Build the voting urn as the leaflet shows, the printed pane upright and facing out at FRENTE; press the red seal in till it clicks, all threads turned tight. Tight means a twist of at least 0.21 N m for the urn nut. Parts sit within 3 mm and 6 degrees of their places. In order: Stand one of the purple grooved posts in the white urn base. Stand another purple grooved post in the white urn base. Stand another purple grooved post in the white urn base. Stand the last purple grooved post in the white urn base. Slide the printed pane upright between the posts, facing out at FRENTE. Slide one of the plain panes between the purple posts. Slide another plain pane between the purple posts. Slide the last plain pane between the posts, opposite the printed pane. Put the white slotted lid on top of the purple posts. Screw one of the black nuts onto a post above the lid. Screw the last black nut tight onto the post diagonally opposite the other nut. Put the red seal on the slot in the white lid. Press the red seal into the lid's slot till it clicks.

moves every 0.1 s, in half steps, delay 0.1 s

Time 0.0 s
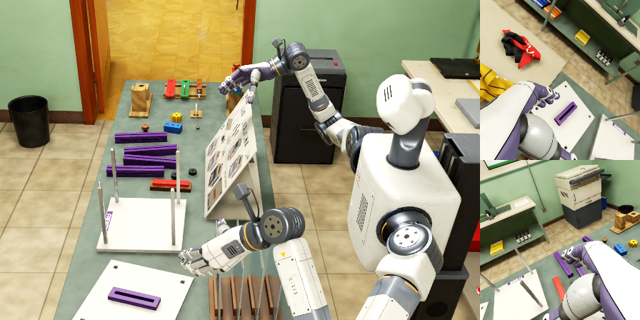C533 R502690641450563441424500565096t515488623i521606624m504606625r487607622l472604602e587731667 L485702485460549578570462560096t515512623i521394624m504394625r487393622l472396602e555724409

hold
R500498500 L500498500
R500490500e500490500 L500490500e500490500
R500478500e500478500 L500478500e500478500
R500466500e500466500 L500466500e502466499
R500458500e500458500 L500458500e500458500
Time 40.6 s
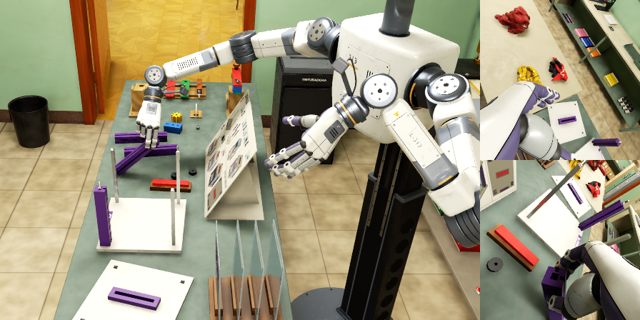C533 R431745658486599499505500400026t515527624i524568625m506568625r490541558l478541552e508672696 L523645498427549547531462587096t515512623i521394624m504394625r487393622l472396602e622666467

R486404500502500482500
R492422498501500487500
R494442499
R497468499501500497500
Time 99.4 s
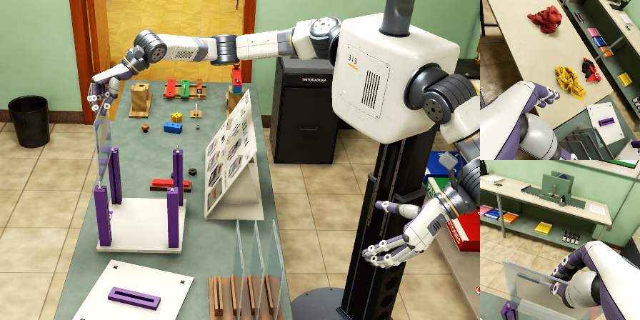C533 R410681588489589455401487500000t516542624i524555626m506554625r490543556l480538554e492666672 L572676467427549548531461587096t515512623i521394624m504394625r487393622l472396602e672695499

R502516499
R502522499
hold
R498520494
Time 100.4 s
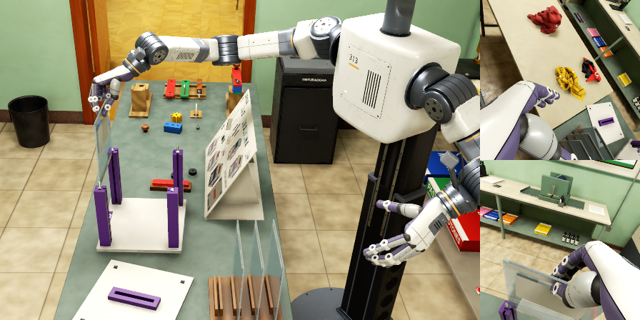C533 R410682590488588455401487501000t516542624i524555626m506554625r490543556l480538554e492667672 L573676468427549548531461587096t515512623i521394624m504394625r487393622l472396602e672695499

R498484494
R501484497
hold
hold
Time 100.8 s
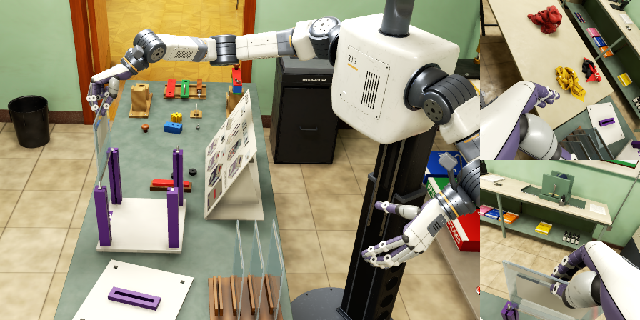C533 R410680588489589455401488500000t516542624i524554626m506554625r490543556l480538554e491666671 L572676467427549548531461587096t515512623i521394624m504394625r487393622l472396602e673695499

hold
hold
R500502500
R501506502499498498500
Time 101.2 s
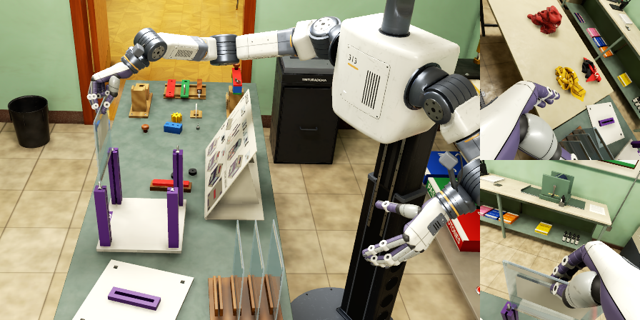C533 R410680588489589455401487500000t516542624i524554626m506554625r490543556l480538554e491666671 L572676467427549548531461587096t515512623i521394624m504394625r487393622l472396602e672695499

R499508503
R499510503
R500512500
R500514500
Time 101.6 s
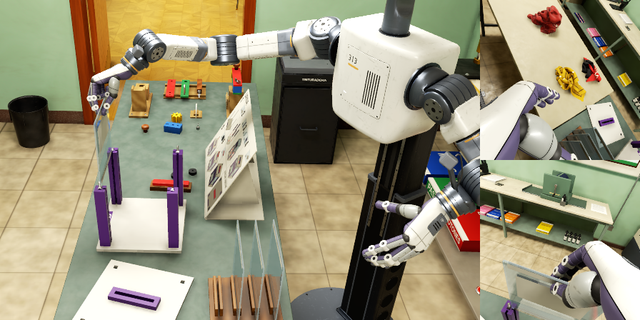C533 R410681589490589455401488500000t516542624i524554626m506554625r490543556l480538554e492666671 L573676467427549548531461587096t515512623i521394624m504394625r487393622l472396602e672695499

R500514500e501498504
R502514499
hold
hold
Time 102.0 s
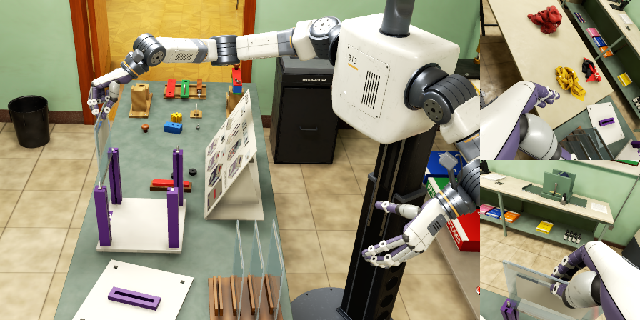C533 R410684588490589455401488500000t516542624i524555626m506554625r490543556l480538554e492667672 L572676467427549548531461587096t515512623i521394624m504394625r487393622l472396602e672695499

R500500500
hold
hold
R500514500500502500500
R501532502
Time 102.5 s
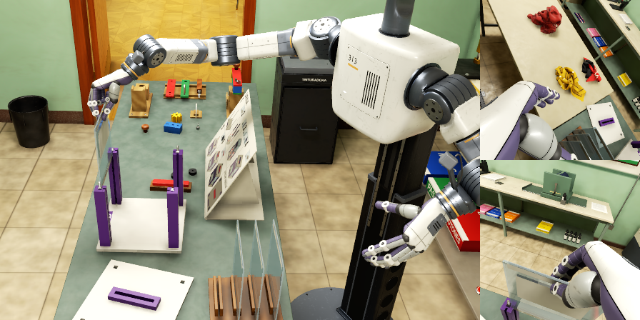C533 R410685588490589455401488500000t516542624i524554626m506554625r490543556l480538554e492667672 L572676467427549548531461587096t515512623i521394624m504394625r487393622l472396602e672695499

R503558501
R500574500
R500588500
R500592500
